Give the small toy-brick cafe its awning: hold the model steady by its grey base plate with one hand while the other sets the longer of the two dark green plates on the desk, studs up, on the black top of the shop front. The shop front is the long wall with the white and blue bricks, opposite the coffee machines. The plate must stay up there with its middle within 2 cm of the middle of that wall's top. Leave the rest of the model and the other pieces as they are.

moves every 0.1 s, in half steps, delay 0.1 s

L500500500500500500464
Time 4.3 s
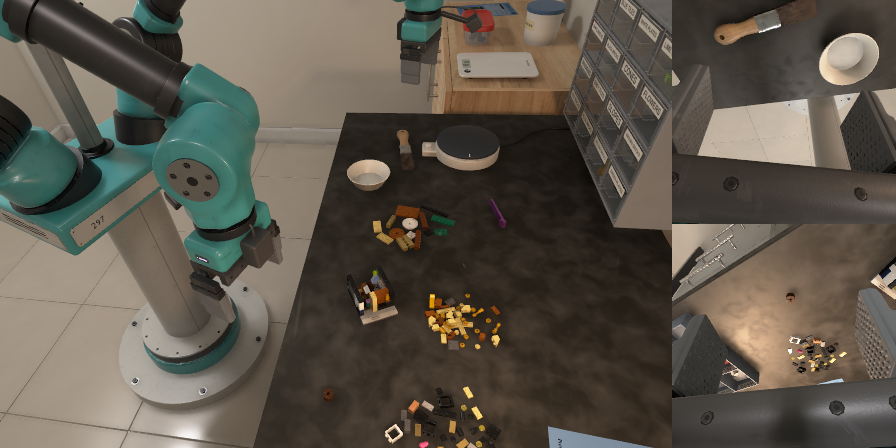C543 R459610341501600500548500588094 L533605477500600500452500412094

R504504504506506498500 L500504494
R510512512516516493500 L499512484
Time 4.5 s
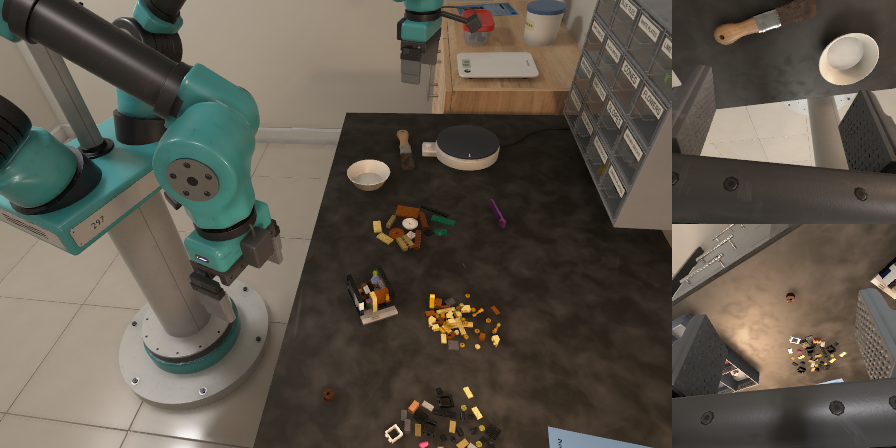C543 R459611342501600502550498587094 L533605477500600500452500412082

R517520519526528489500 L497520472502502498500
R521524527533538485500 L497528464502502496500
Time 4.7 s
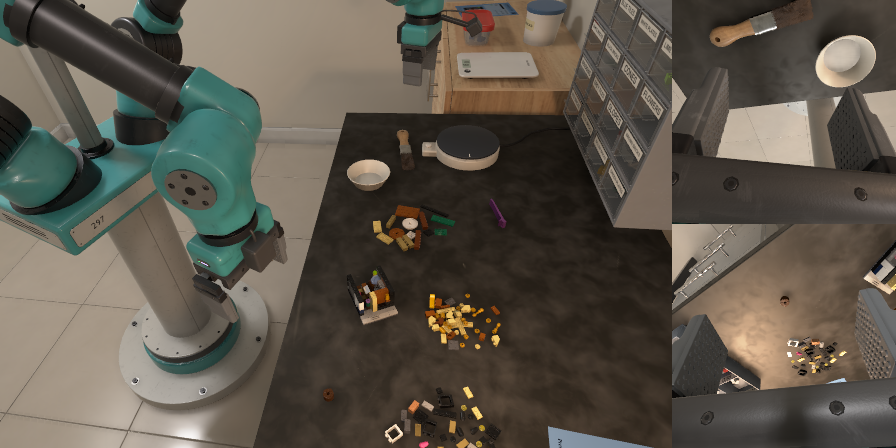C543 R461613344506599511558488581094 L533607474500600501451501413064

R525526529539544484500 L496534456500502494500
R527528531543548484500 L496542448500502494500
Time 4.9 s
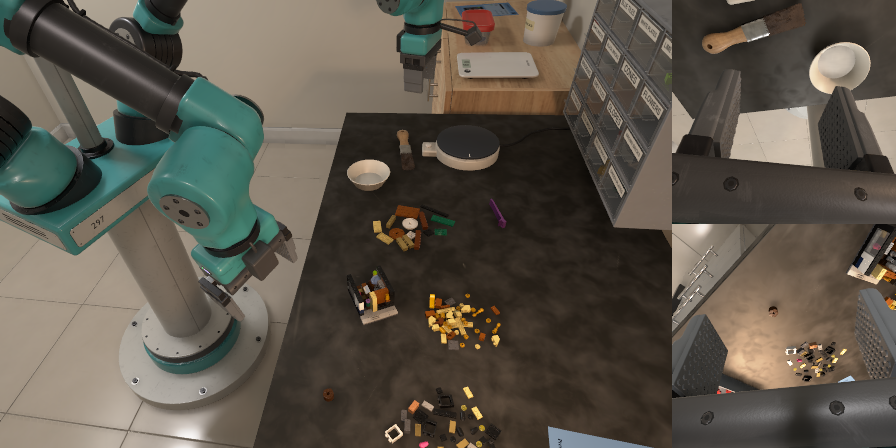C543 R464616347515596523569473567094 L532611469502600501451502413058

R527530531545548486500 L496542442500502494500
R529528531546548488500 L496546440500502494500
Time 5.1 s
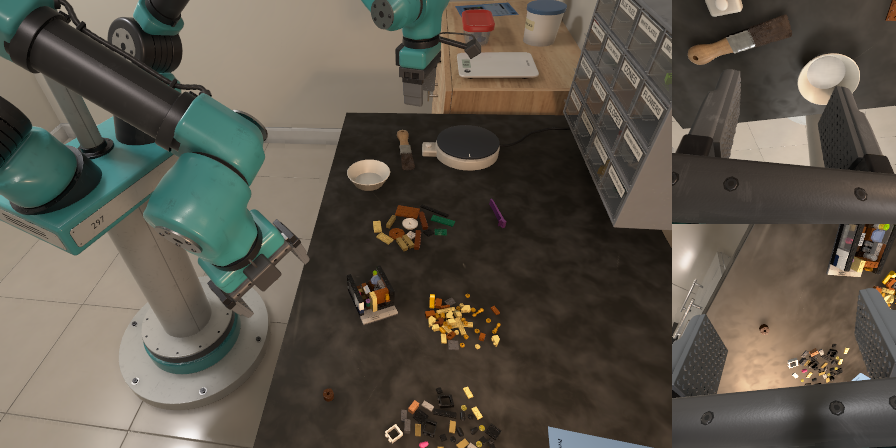C543 R467619351525590535578460548094 L532615463505600501450503413058

R529528529546550490500 L496544440500502494500
R529528529546550490500 L496544442498502494500
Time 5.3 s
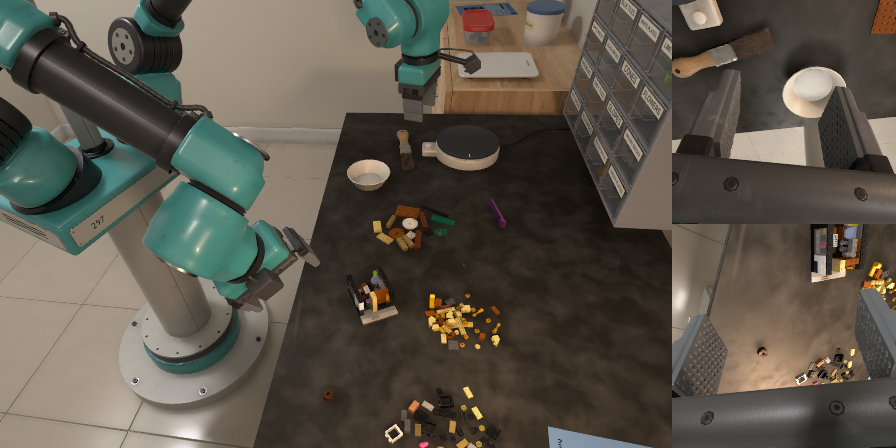C543 R470622354536582544583450526094 L532620456507600501449505414058

R529528527546550492500 L494546440496502494500
R527528527546550496500 L494546440496502494500
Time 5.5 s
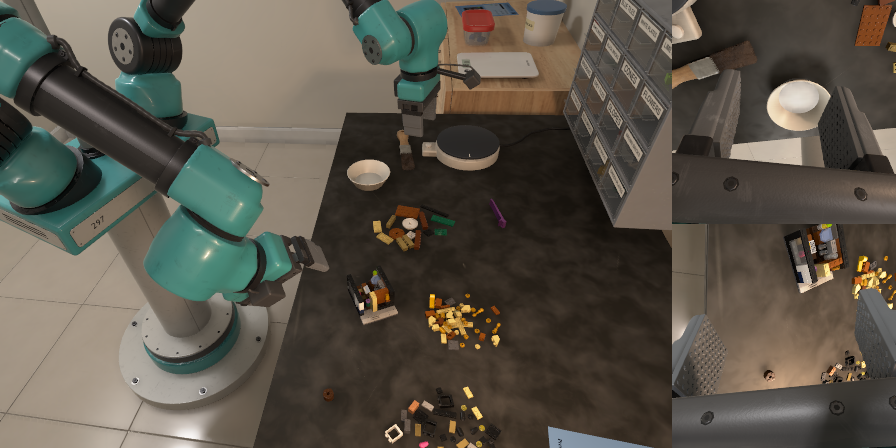C543 R474625357547573550584445501094 L531625450509600500449504414058

R527528527546550498500 L496546440496502494500
R527528525546550500500 L496544440496502494500
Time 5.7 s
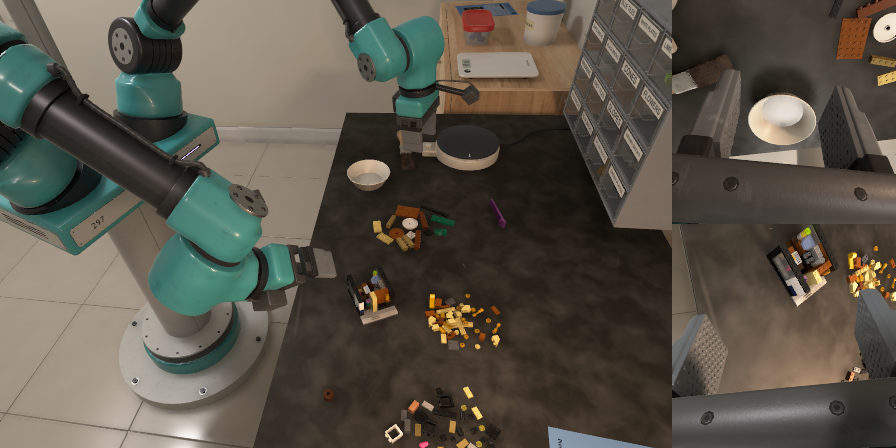C543 R477628360557564552581447476094 L530630443511599498448504414058

R529528523546550502500 L496544440496502494500
R529530523544550504500 L498544440494502494500
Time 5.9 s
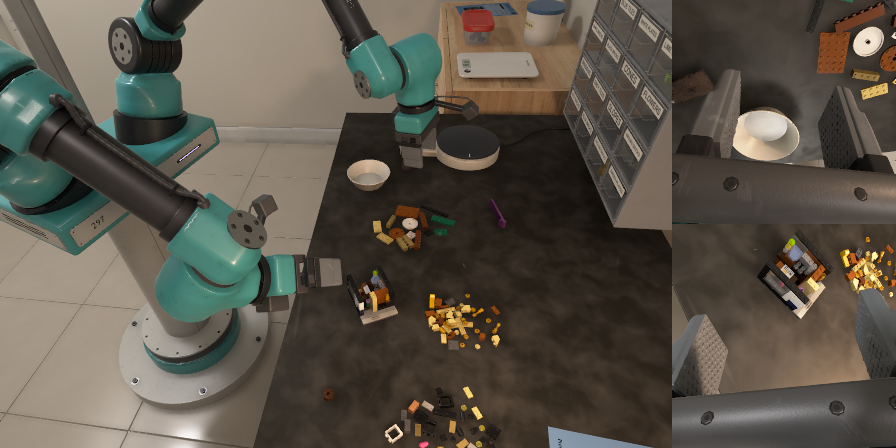C543 R480631362567555550575454452094 L530635437513599497448504415058

R529532519544550506500 L504546444492500494500
R531532517544550508500 L514546449492498492500
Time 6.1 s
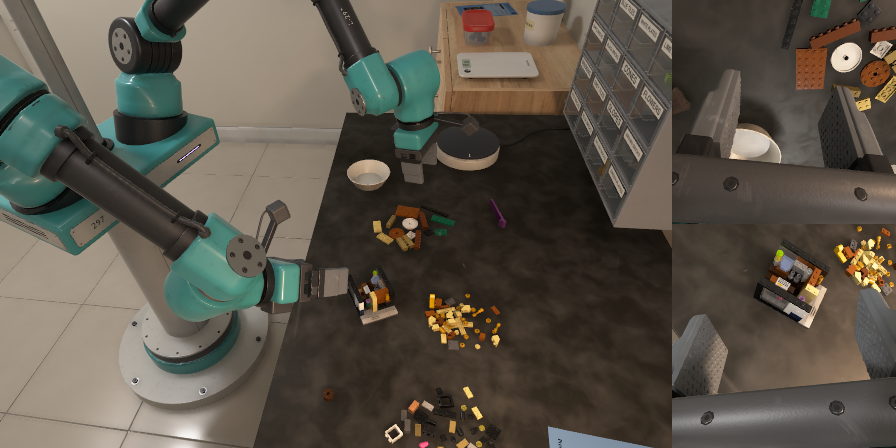C543 R483634364574549545564465432094 L530640430515599494448503415058

R531532515542550508500 L522544459492496492500
R530532511540548508500 L527536471492494494500
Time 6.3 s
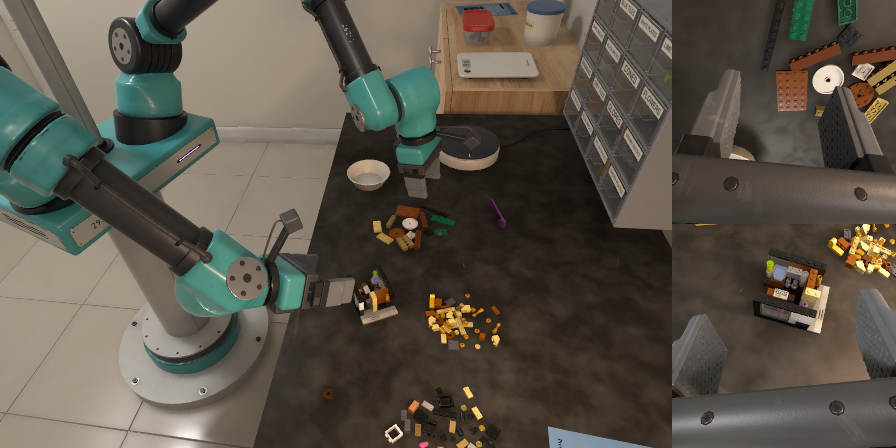C543 R487638366581545538551479416094 L532645426518598491449502414058

R526526505534540509500 L525528481494494496500
R520522505526530507500 L522522487496496496500
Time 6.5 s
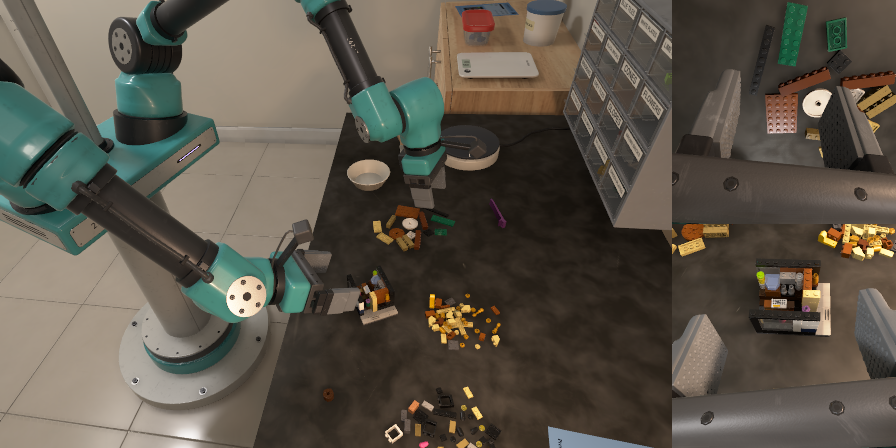C543 R490641366585543531537493407094 L535649423519598490451500413058

R510512504514518503500 L514512491
L504506498498500498500
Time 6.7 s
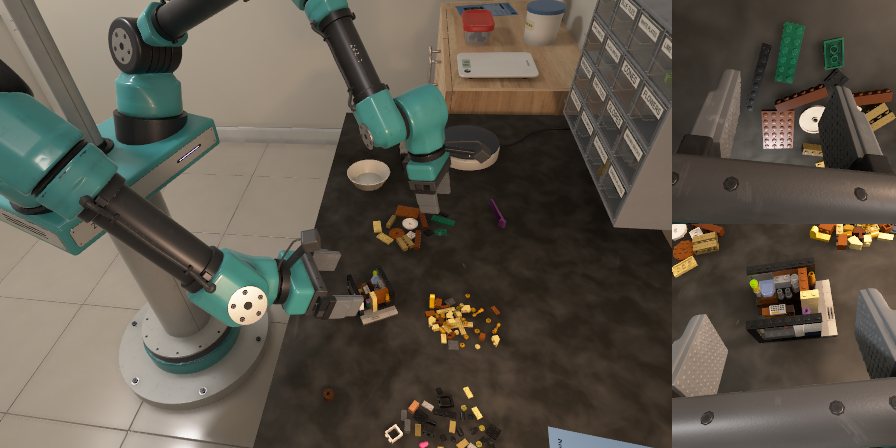C543 R491642367586543527530499405094 L537650422521597489452500412058

L500500500
R500500500500500500500
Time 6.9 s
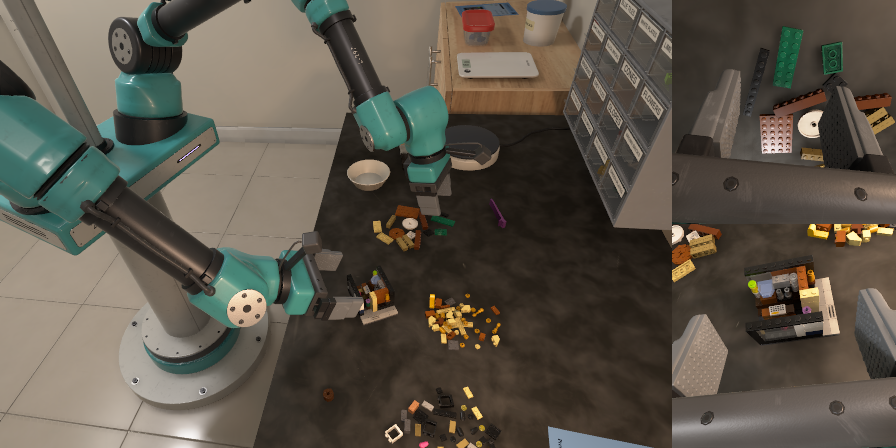C543 R491642367586542527530500405094 L537650422521597488452500412058

L500500500500500500465
R506506502 L508502498498500496500
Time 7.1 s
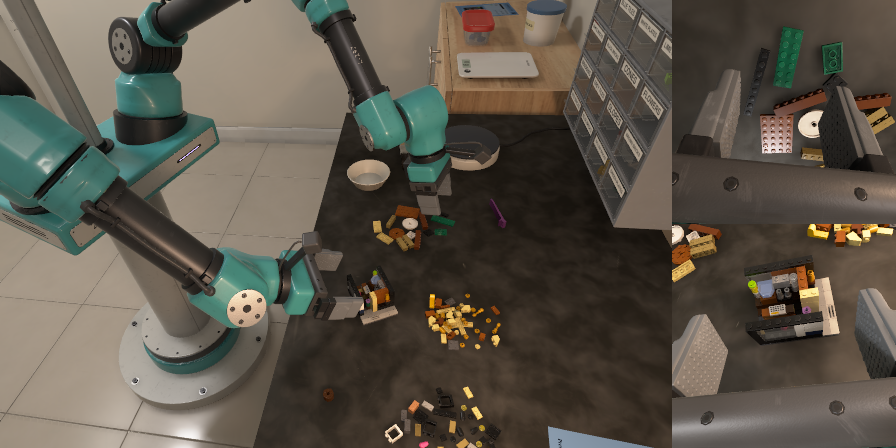C543 R491642367586543527530500404094 L537650422521597488452500412058

R514518503 L518508491496500488500
R520528503502498500500 L527512487491500482500
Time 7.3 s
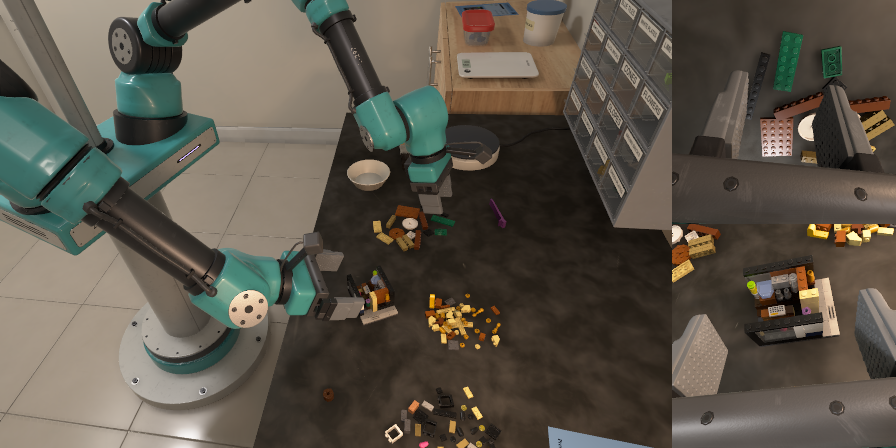C543 R493644367586543527530500405094 L539651421525596487452500412040

R522532503 L533514483489500478500
R522534503 L533514481487500478500
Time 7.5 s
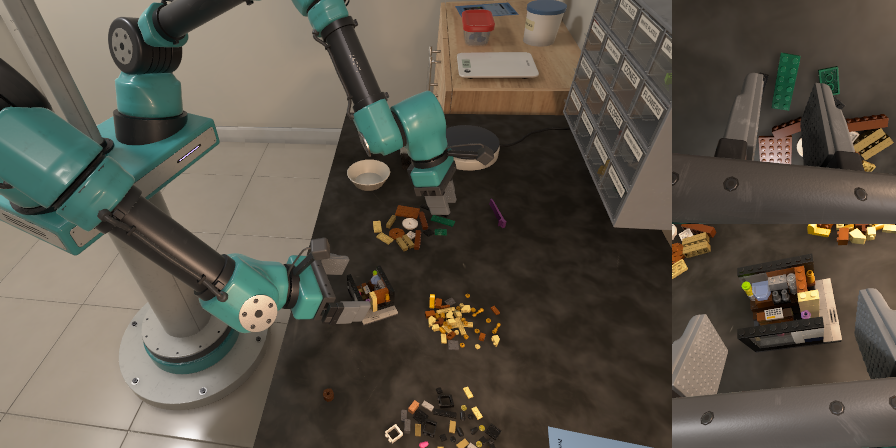C543 R495648367586542528531501405094 L542652420533593483452501412023

R516532501 L527520483487502480500
R508528500 L522524487491502484500
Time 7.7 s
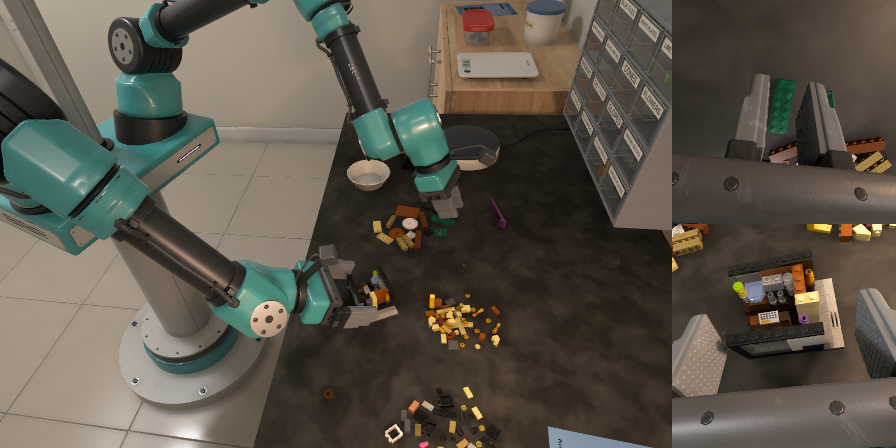C543 R497651368586542528531501405094 L545654418539590479452500413023

R504522500 L510526492496500492500
R500514500 L504520496
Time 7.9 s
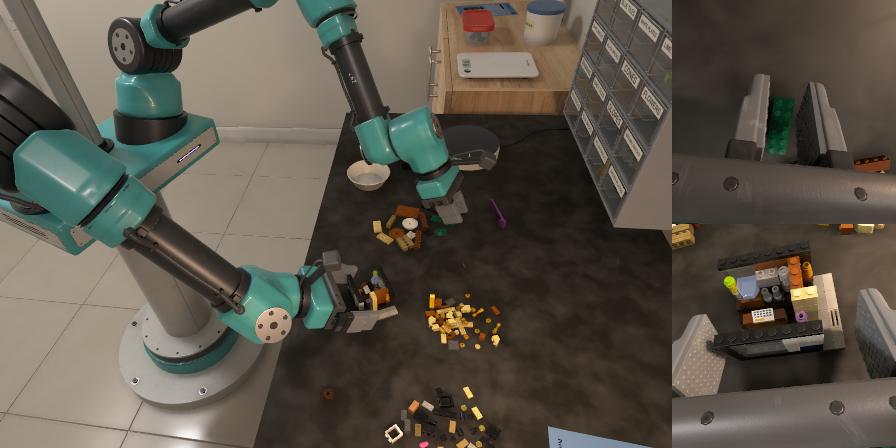C543 R498654368586542528530501405094 L547657417542588477451501413023

R498508500 L500512500
hold
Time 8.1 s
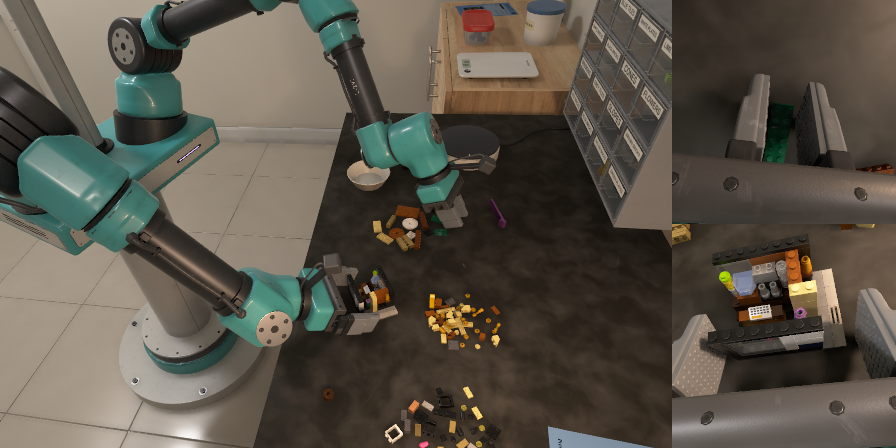C543 R498655368586542528530500405094 L547658416542588477452500413023

hold
R500502500500500500495 L500502502500500500495
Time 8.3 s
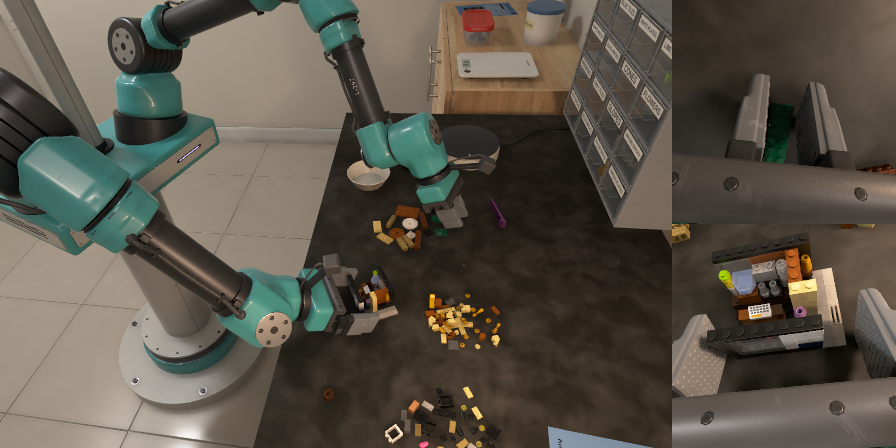C543 R498655368586542528531500405094 L547658417542588477452500412023

hold
hold
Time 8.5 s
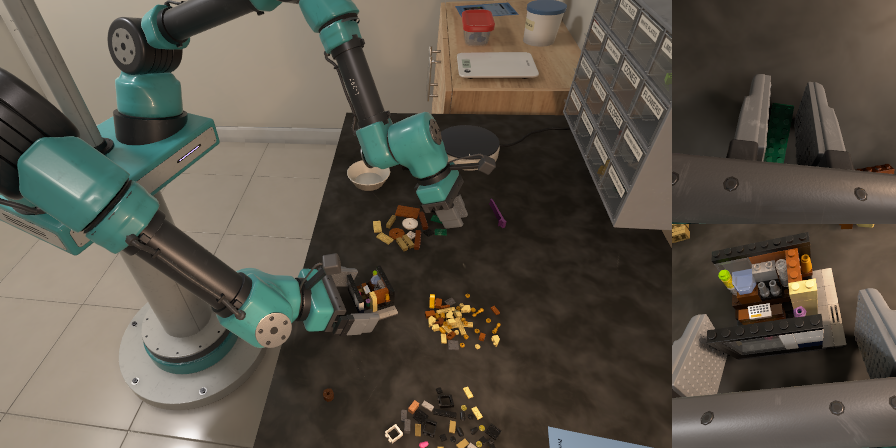C543 R498655367587542528530500405089 L547658417542588477452500412018

R500502502502500500495 L500502500500500500495
hold
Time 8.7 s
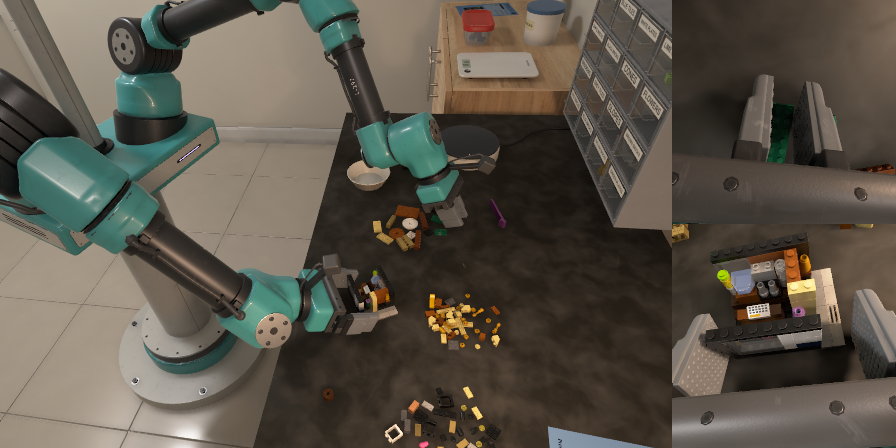C543 R498655367587542528530500405085 L547658417542588477452500412016

R500502502500500502495 L500502500500500500495
hold
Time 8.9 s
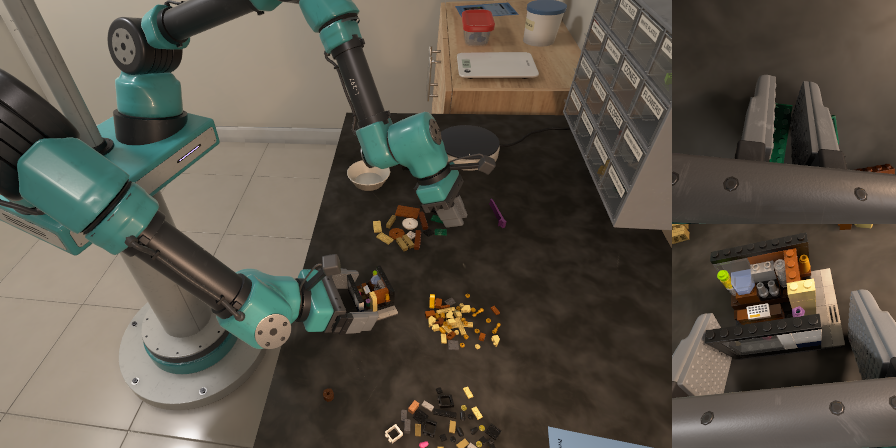C543 R498655367587542527530500405081 L547658417542588477452500412015

R500502504502500500495
hold
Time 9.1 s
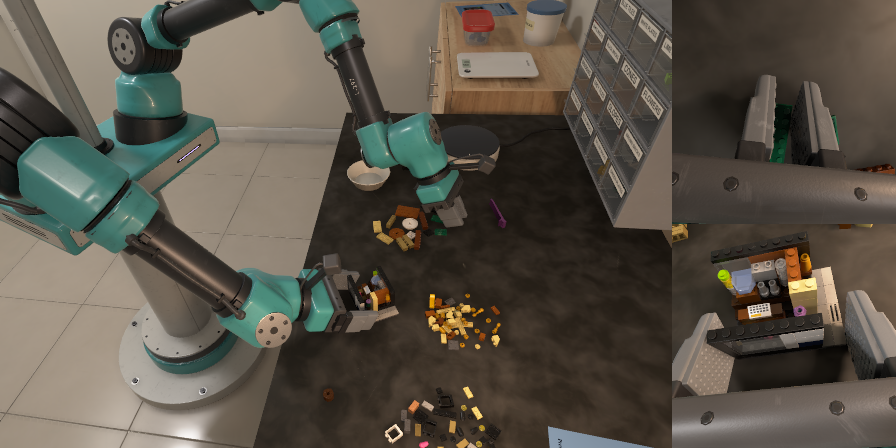C543 R498655367587542527530500405080 L547658417542588477452500412015

R500502502502500500495
hold
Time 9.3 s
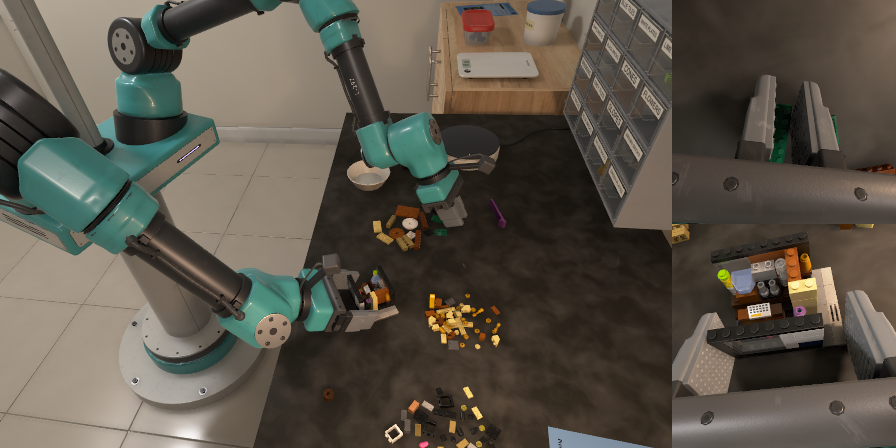C543 R498655367587542527530500405080 L547658417542588477452500412015

hold
L494480496500502500500
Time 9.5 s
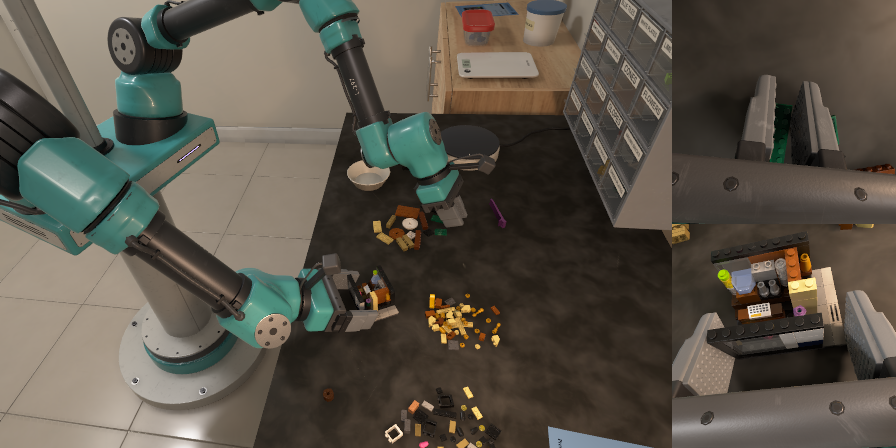C543 R498655368587542527530500405080 L547658417542588477452500412015

L484454491500506500500
L465432477500514500500
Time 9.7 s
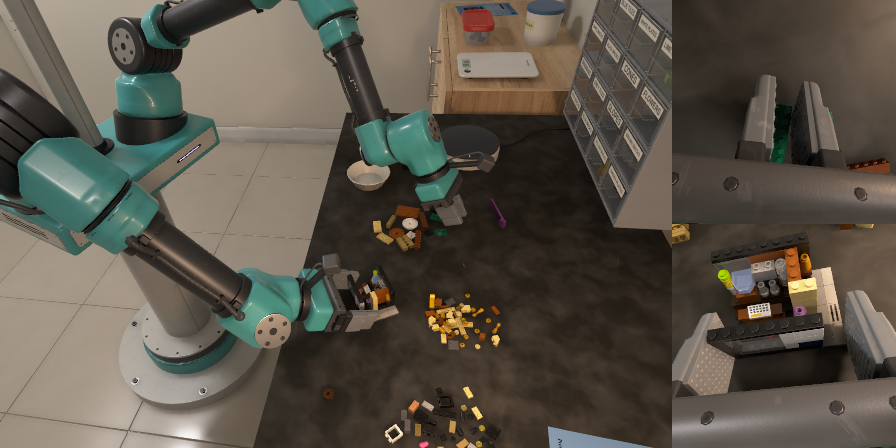C543 R498655368587542527530500405080 L545654416542587476450500413015

L448428462500522500500
L438448444502528500500
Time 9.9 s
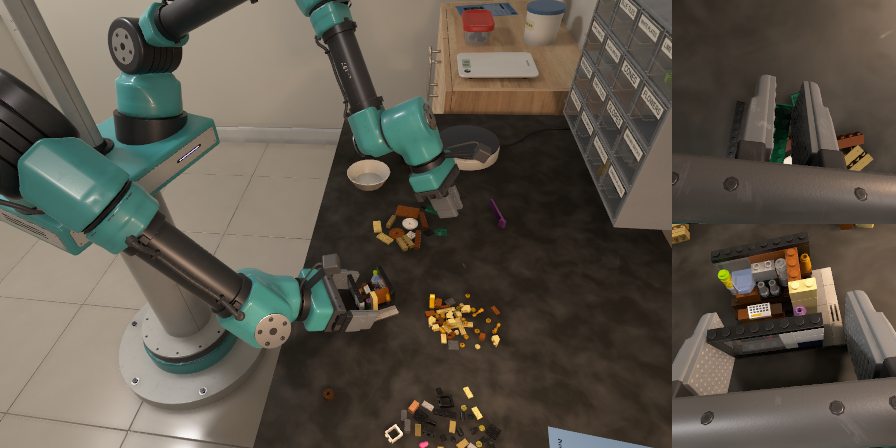C543 R498655368587541527530500405080 L540646412540587472443500418015

L431474431502534502500
R500502500 L429494421500538502500
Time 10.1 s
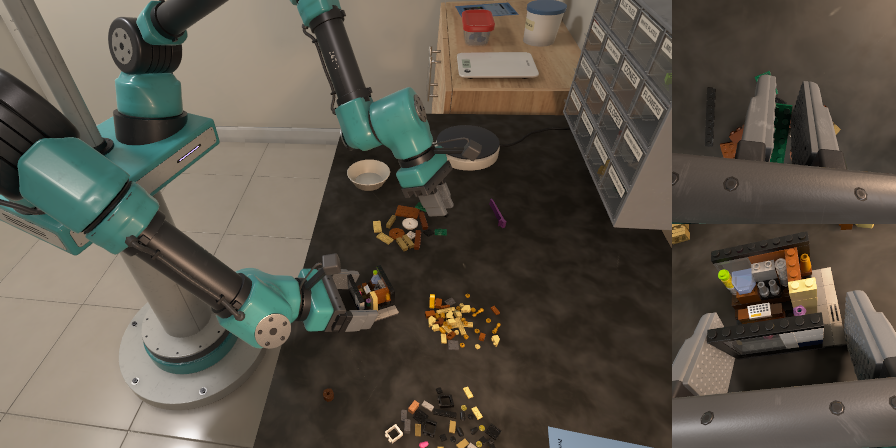C543 R498655368587541527530500405080 L532643404536588468433500426015

L424500413500538500500
R500502500500500502500 L424504411502538500500
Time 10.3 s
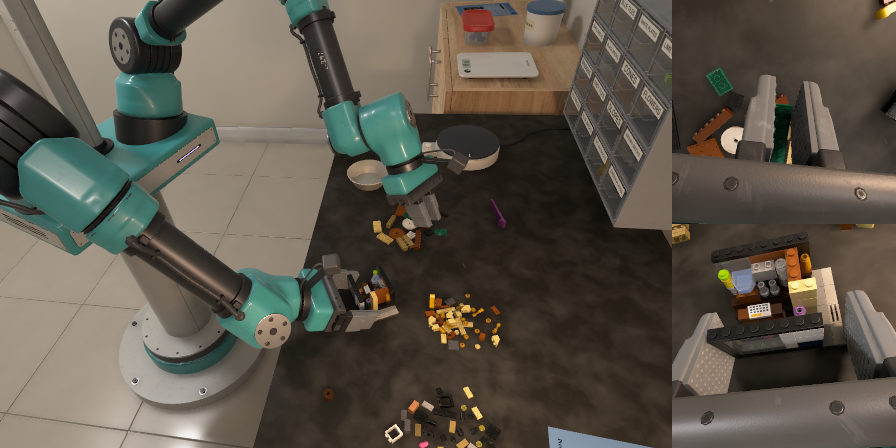C543 R498655368587541528530500405080 L524643395531588463423500436015

L424502413502538502500
L427502415500536502500
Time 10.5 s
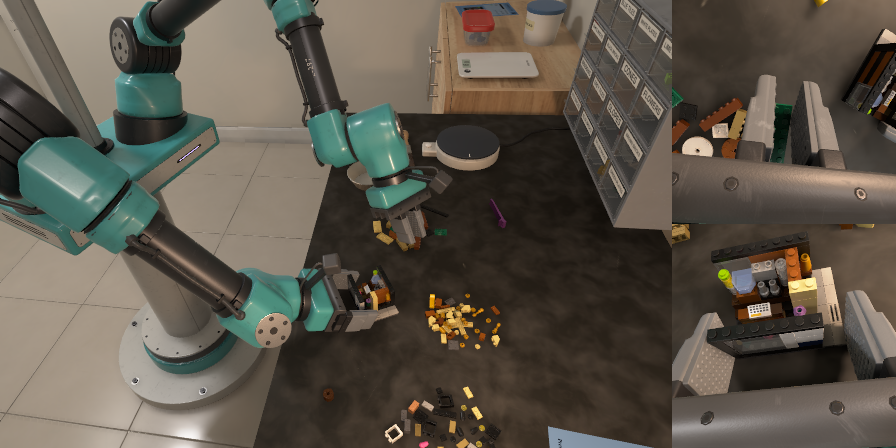C543 R498655368587542527530500405080 L516643386525588460415500448015

L429502419500534500500
L443502436500528500500
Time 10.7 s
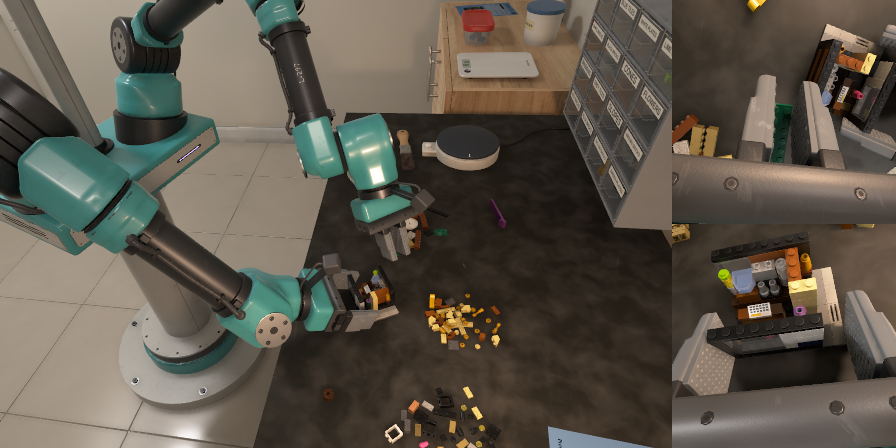C543 R498655368587542527530500405080 L508643377519588457409500459015

L458502454500522500500
L479502477
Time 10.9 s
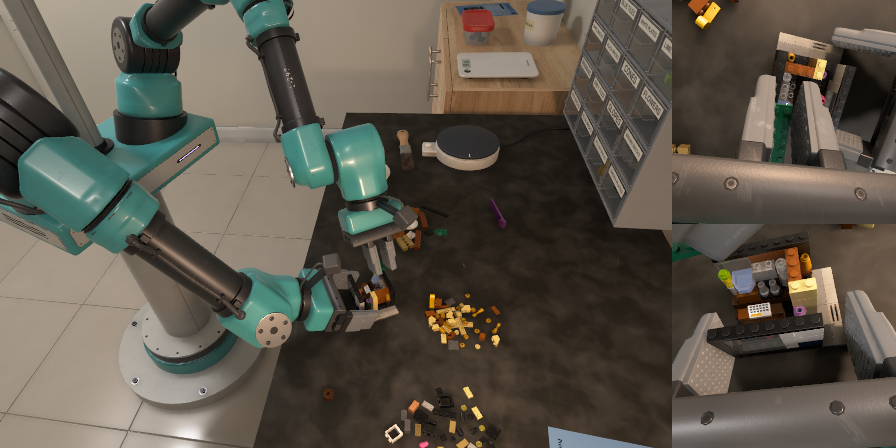C543 R498655368587542527530500405080 L503643371516588455406500467015

hold
hold
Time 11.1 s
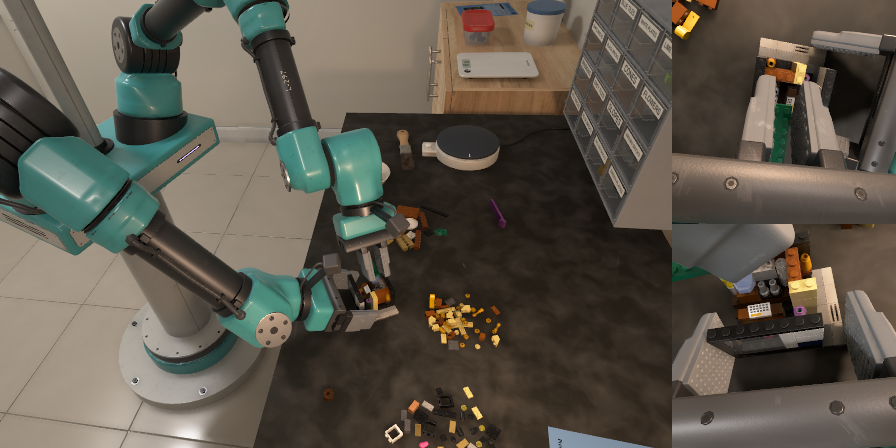C543 R498655368587542527530500405080 L502643370515588455405500468015

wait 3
L502498500
hold
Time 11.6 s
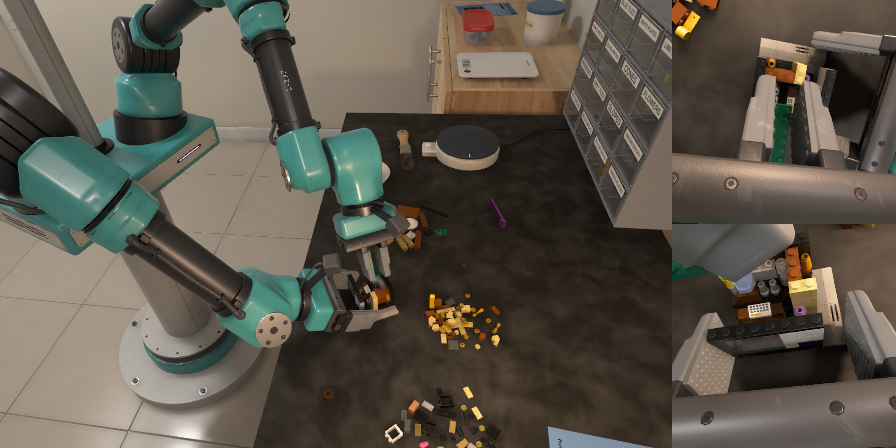C543 R498655368587542527530500405080 L503643370515588455405500468015

hold
hold
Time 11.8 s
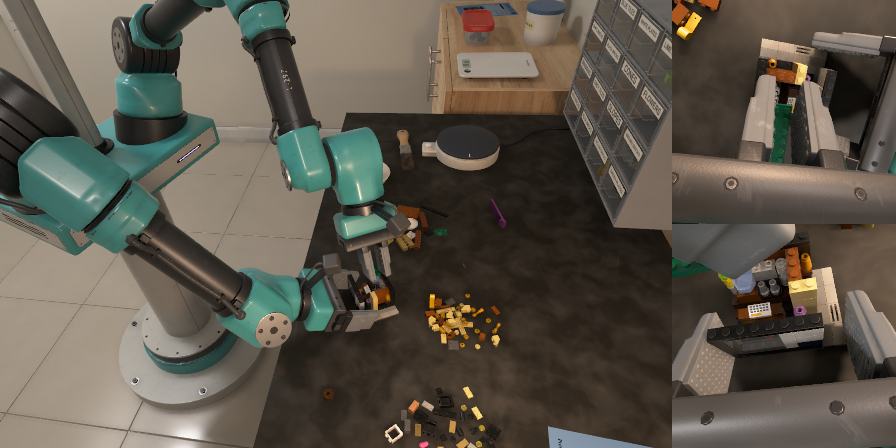C543 R498655368587542527530500405080 L503643370515588455405500468015

hold
L484502489500502500500
L465504477498504500500
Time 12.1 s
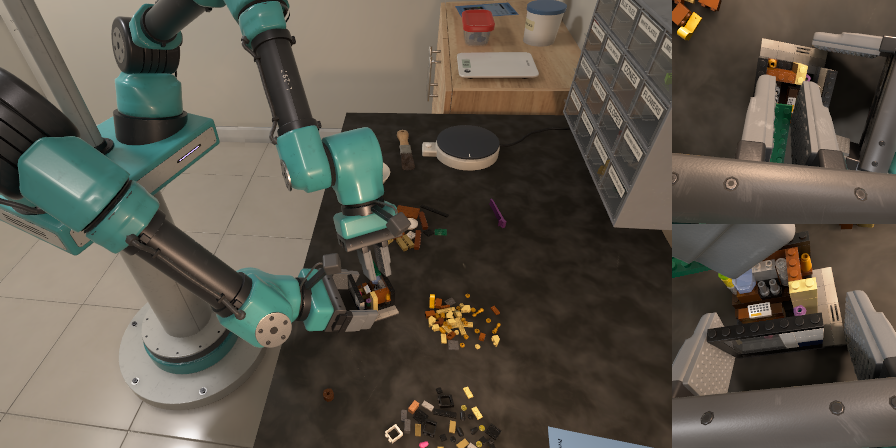C543 R498655368587542527530500405080 L501643370515588455405500469015

L461508474498504500500
L467512479498504500500
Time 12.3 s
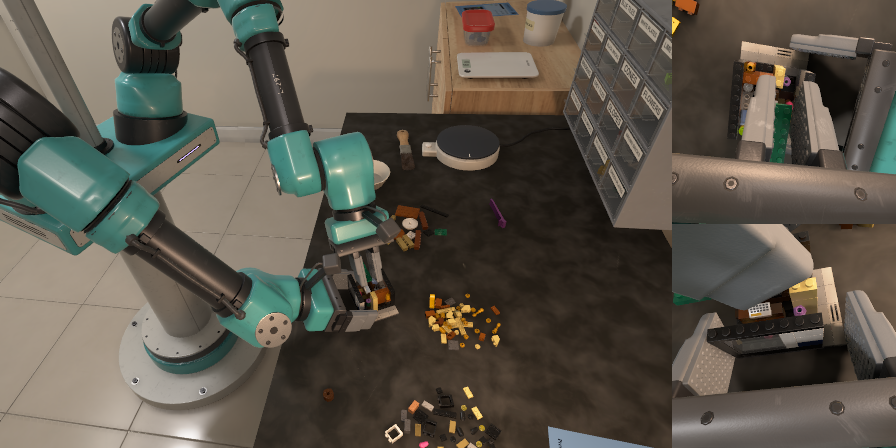C543 R498655368586542527530500405080 L497644367514588454405500470015

L479514487
L494512496
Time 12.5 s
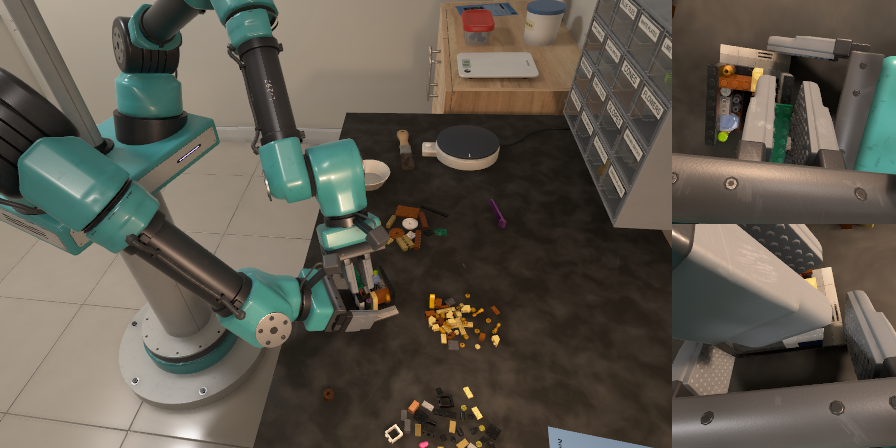C543 R498655368586542527530500405080 L495645365514588454404500471015

L500510500
L500508500
